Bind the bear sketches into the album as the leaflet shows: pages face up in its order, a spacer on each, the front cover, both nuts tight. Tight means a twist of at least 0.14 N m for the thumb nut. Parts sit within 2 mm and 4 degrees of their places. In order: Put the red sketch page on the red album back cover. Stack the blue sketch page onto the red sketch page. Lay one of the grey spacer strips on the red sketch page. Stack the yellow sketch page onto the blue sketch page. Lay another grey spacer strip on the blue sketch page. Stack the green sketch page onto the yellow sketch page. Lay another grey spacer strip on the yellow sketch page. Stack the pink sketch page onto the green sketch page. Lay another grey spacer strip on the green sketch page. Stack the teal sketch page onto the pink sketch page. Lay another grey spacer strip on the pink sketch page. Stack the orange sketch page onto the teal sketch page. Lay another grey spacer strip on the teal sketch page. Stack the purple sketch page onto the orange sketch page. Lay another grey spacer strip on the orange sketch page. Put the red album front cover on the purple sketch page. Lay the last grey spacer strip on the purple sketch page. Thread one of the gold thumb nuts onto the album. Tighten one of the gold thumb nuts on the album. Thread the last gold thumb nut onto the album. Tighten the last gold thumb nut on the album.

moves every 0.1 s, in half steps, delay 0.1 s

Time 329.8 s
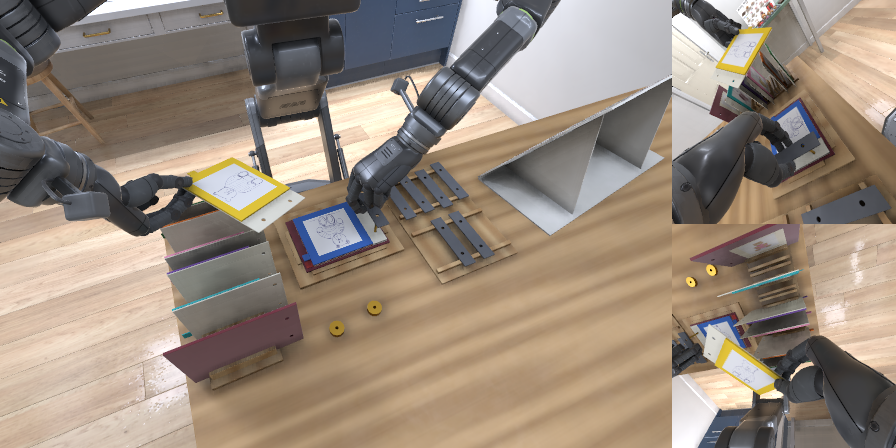C552 R441593342550534580482594471000t515540624i523554625m508553625r490543555l478542551e383553380 L511625364497600496591504542020t515470624i524436625m506435625r490460561l480463557e584562432

L503500505
L504498502
L503498501
L502498499
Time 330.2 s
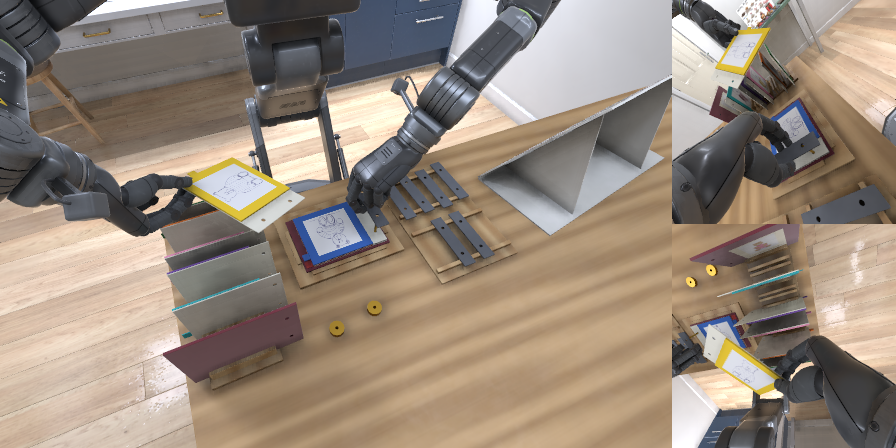C552 R441593342550534580482594471000t515540624i523554625m508553625r490543555l478542551e383553380 L511625364497600495591504542020t515470624i524436625m506435625r490460561l480463557e584562433

L497498499
L497498502
hold
L502498503
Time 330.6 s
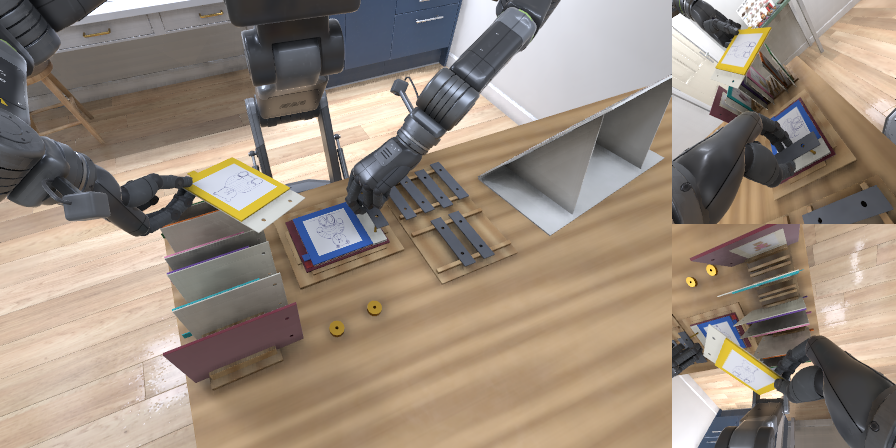C552 R441593342550534580482594471000t515540624i523554625m508553625r490543555l478542551e383553380 L511625364497600496591504542020t515470624i524436625m506435625r490460561l480463557e584562432

hold
L502498503
hold
hold
L501504502
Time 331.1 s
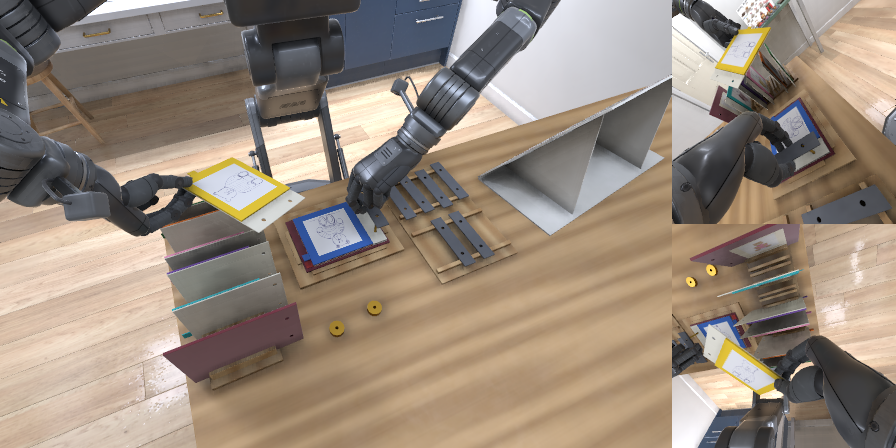C552 R441593342550534580482594471000t515540624i523554625m508553625r490543555l478542551e383553380 L511625364497600496591504542020t515470624i524436625m506435625r490460561l480463557e584562432

L501508502
L501508502
hold
L501500502
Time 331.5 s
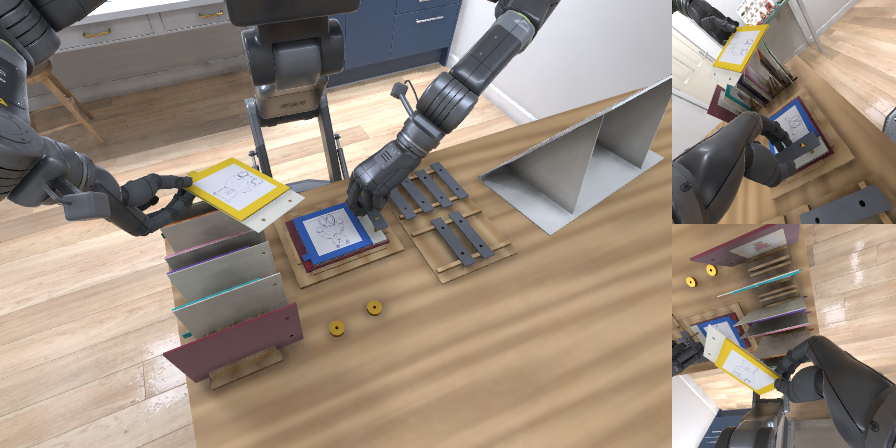C552 R441593342550534580482594471000t515540624i523554625m508553625r490543555l478542551e383553380 L511627364497600496591504542020t515470624i524436625m506435625r490460561l480463557e583563432

hold
hold
L502498503
hold
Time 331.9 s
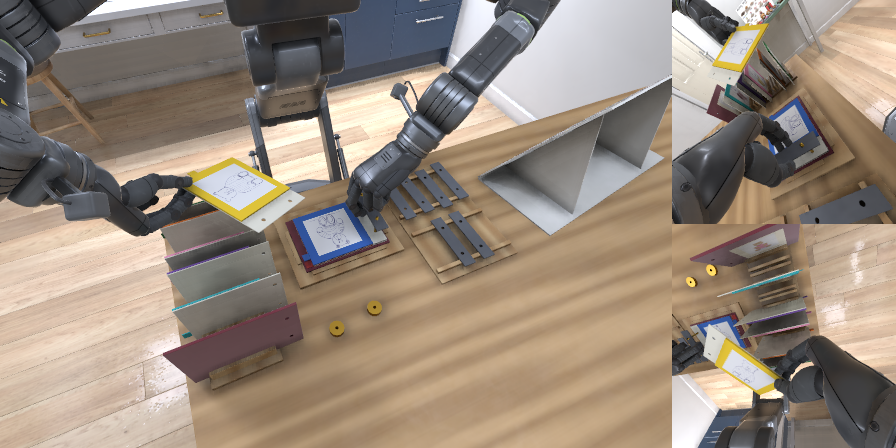C552 R441593342550534580482594471000t515540624i523554625m508553625r490543555l478542551e383553380 L511627364497600496591504542020t515470624i524436625m506435625r490460561l480463557e583563433

L500498504
hold
L499498503
hold
L501498502
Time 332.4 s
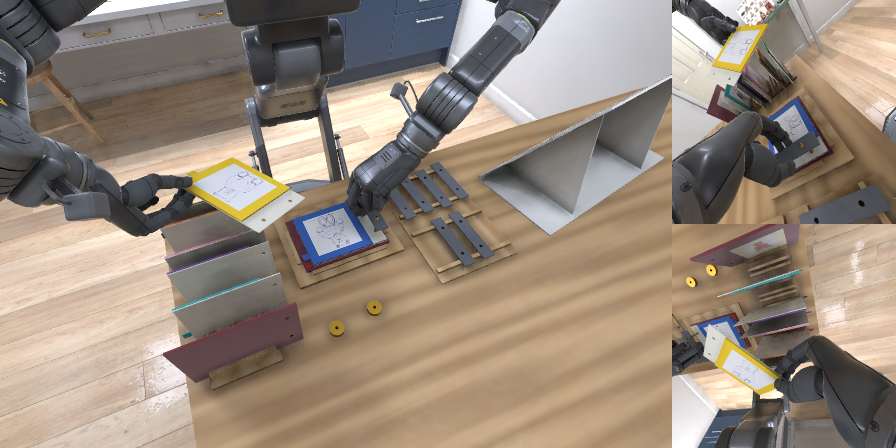C552 R441593342550534580482594471000t515540624i523554625m508553625r490543555l478542551e383553380 L511627364497600496591504542020t514470624i524436625m506435625r490460561l480463557e583563433

hold
L501500502
hold
hold
hold
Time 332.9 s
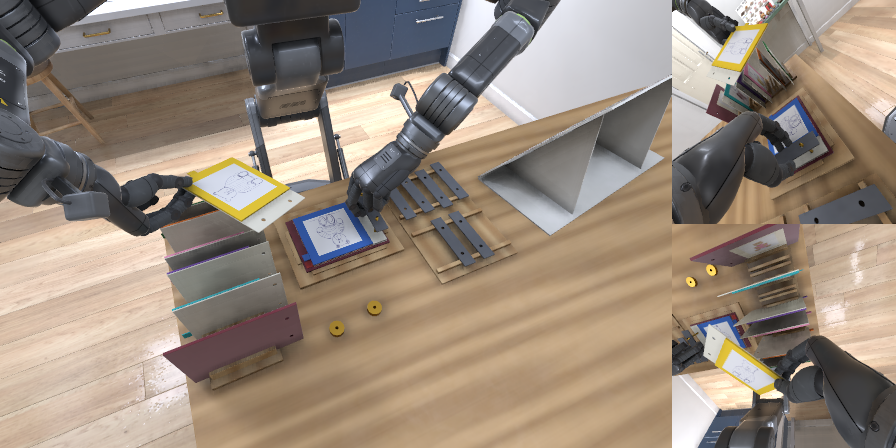C552 R441593342550534580482594471000t515540624i523554625m508553625r490543555l478542551e383553380 L511627364497600496591504542020t515470624i524436625m506435625r490460561l480463557e583563433

L500496504496498500500e503492501
L500494504493498500500
L499494503494500499500
L501500502
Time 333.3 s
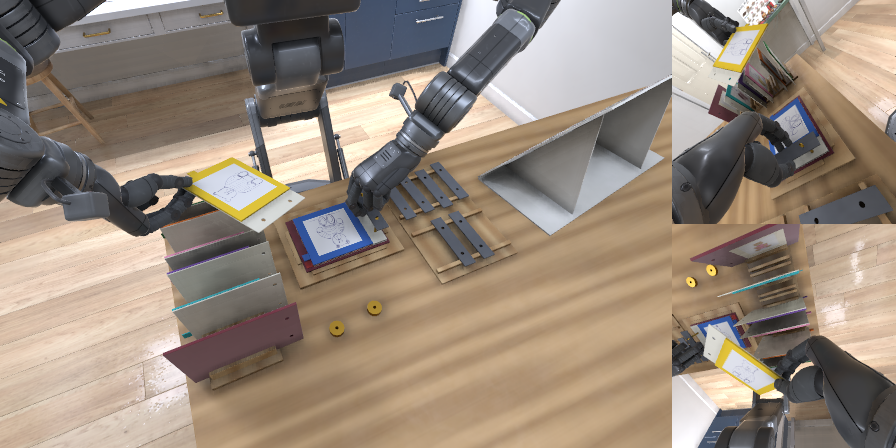C552 R441593342550534580482594471000t515540624i523554625m508553625r490543555l478542551e383553380 L511627364497600492590506542020t514470624i524436625m506435625r490460561l480463557e584562433

hold
L504500502
L503498505
L501498506
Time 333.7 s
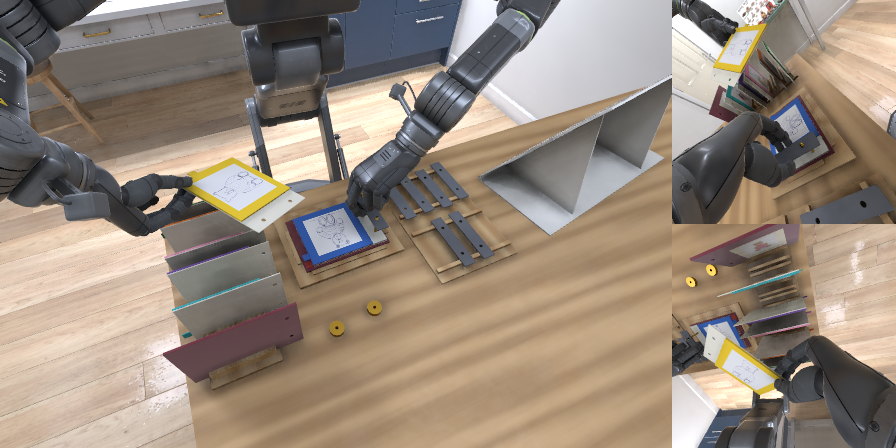C552 R441593342550534580482594471000t515540624i523554625m508553625r490543555l478542551e383553380 L511627364498600492591505542020t515470624i524436625m506435625r490460561l480463557e584562433

L499498506
L498498504
L498498501
L500498500
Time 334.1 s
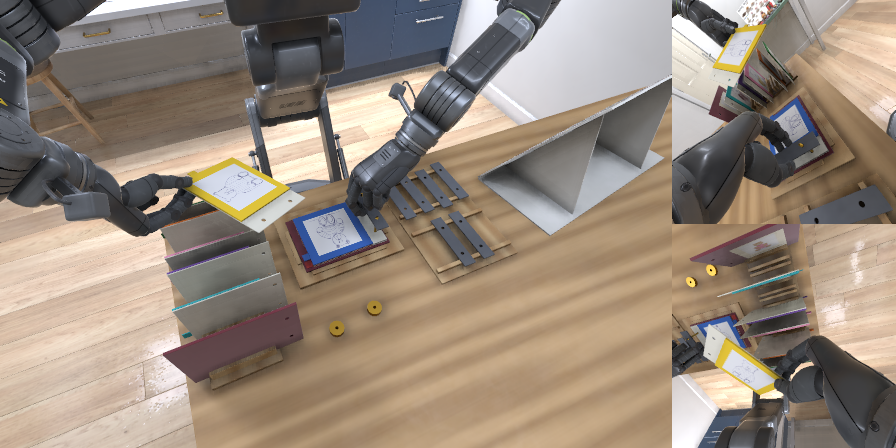C552 R441593342550534580482594471000t515540624i523554625m508553625r490543555l478542551e383553380 L511627364498600492591505542019t514470624i524436625m506435625r490460561l480463557e584562433

hold
L502498503
hold
hold
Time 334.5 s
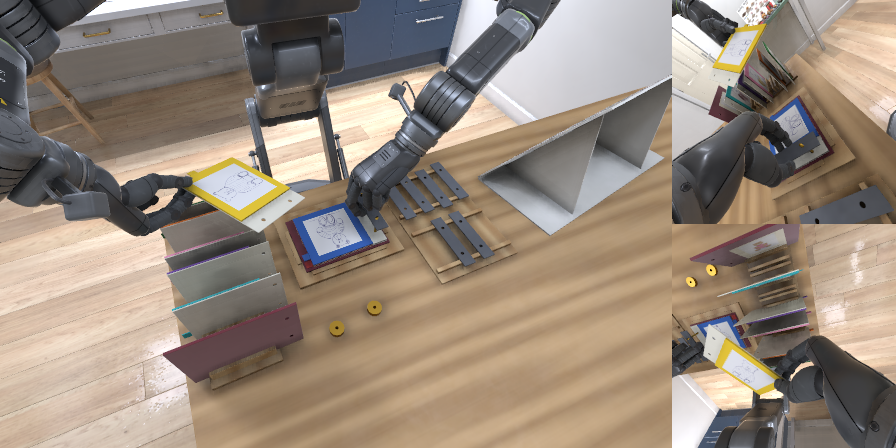C552 R441593342550534580482594471000t515540624i523554625m508553625r490543555l478542551e383553380 L511627364498600492591505542020t514470624i524436625m506435625r490460561l480463557e584562433

hold
L501496502503500501500
L501494502
L501496502501500502500
L503498501
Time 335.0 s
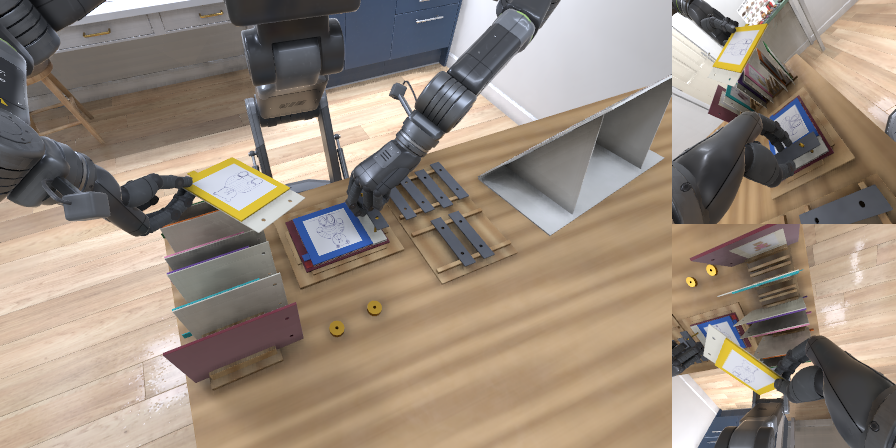C552 R441593342550534580482594471000t515540624i523554625m508553625r490543555l478542551e383553380 L511627364497600494591505542020t514470624i524436625m506435625r490460561l480463557e584562433

hold
L498498501
L498498504
L499498506
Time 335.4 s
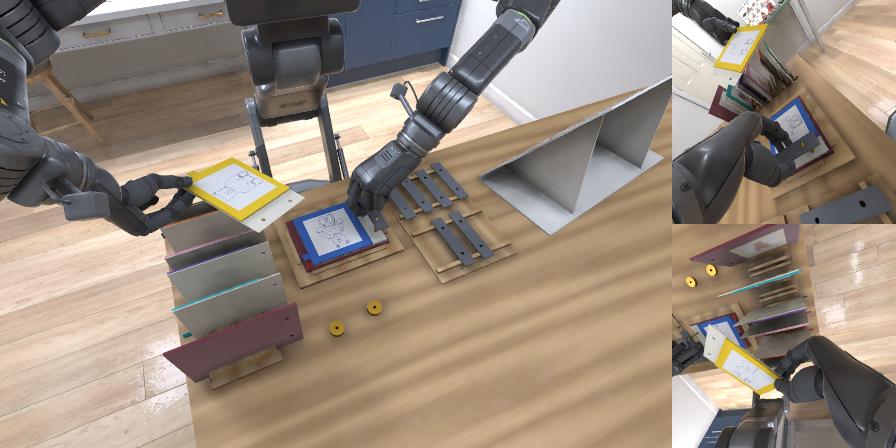C552 R441593342550534580482594471000t515540624i523554625m508553625r490543555l478542551e383553380 L511627364497600494590506542020t515470624i524436625m506435625r490460561l480463557e584563433

L501498506
L503498505
L504498502
hold
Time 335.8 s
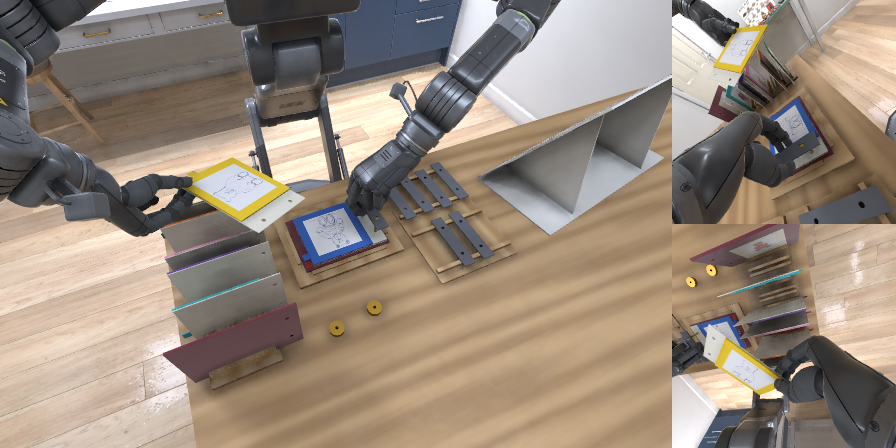C552 R441593342550534580482594471000t515540624i523554625m508553625r490543555l478542551e383553380 L511627364497600494590506542020t514470624i524436625m506435625r490460561l480463557e584563433

L501498502
hold
hold
L499500503
hold
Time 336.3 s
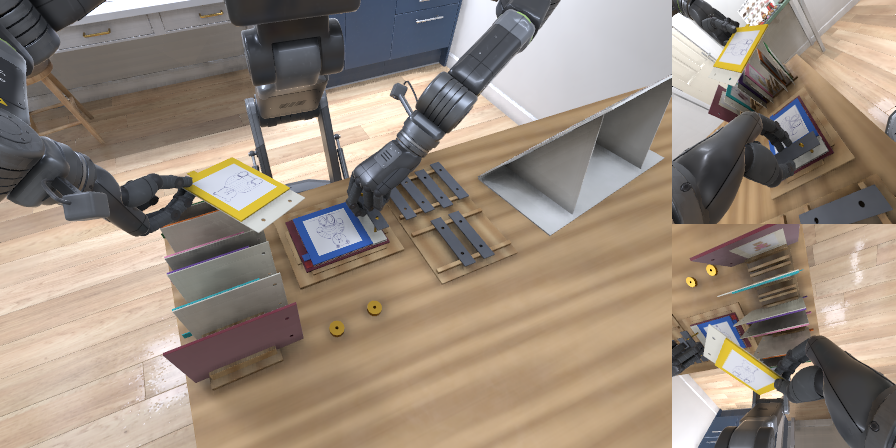C552 R441593342550534580482594471000t515540624i523554625m508553625r490543555l478542551e383553380 L511627364497600494590506542020t514470624i524436625m506435625r490460561l480463557e584563433

hold
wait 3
L499498503
hold
hold
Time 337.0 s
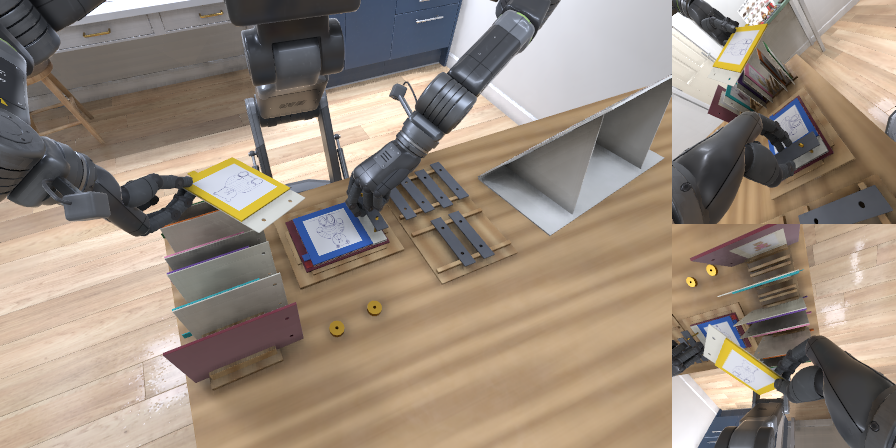C552 R441593342550534580482594471000t515540624i523554625m508553625r490543555l478542551e383553380 L511627364497600494591506542020t514470624i524436625m506435625r490460561l480463557e584563433

L499506503
L499516503
L500520504
L500520504
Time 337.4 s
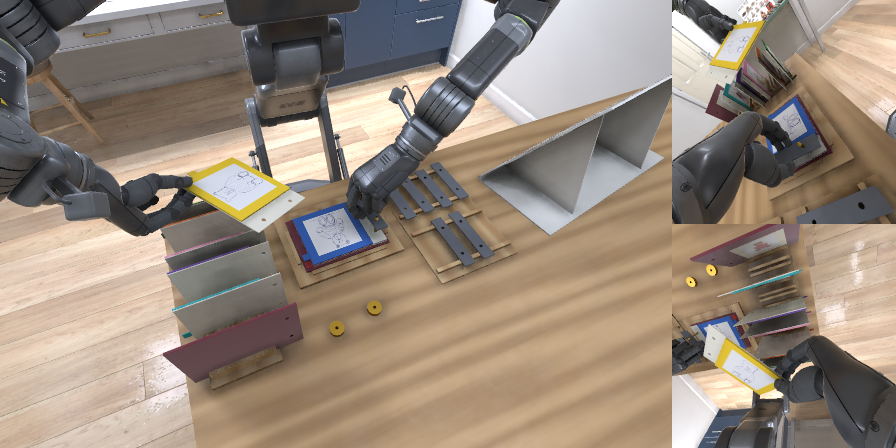C552 R441593342550534580482594471000t515540624i523554625m508553625r490543555l478542551e383553380 L511630364497600493591506542017t514469624i524437625m506436625r490460561l480463557e583564433

L500518504
L501508502500500500500t501496499l500501501
L501502502t500499500
Lt500498500l500501501
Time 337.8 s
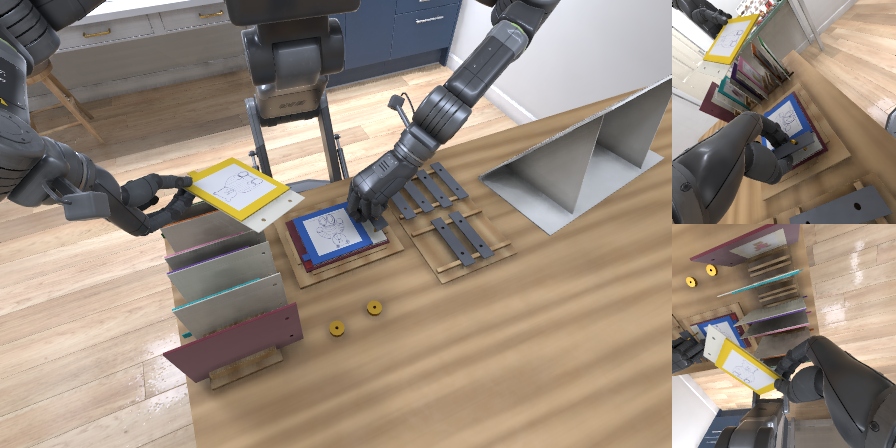C552 R441593342550534580482594471000t515540624i523554625m508553625r490543555l478542551e383553380 L511633364497600494591505542005t516460622i523442623m506440623r490460561l480463557e583566433

Lt500498499
Ll501501501
Lt499513503i501492502m501494502r500500502l500499501
Rt503526487 Lt499523504i501484502m501489502
